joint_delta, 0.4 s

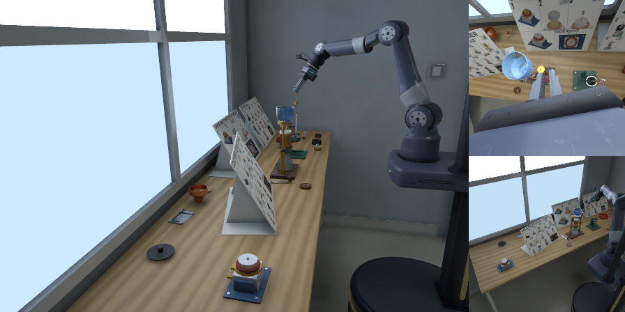R joints 30 30 66 30 62 122, 604 -205 1182, 55 19 -81, 32 -95 0, 12. Torso joints 545. Base. Camera 384 1560 1420, 29 -91 -31, -96 -29 -4

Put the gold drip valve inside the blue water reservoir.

R419499456497544514488 B500500500
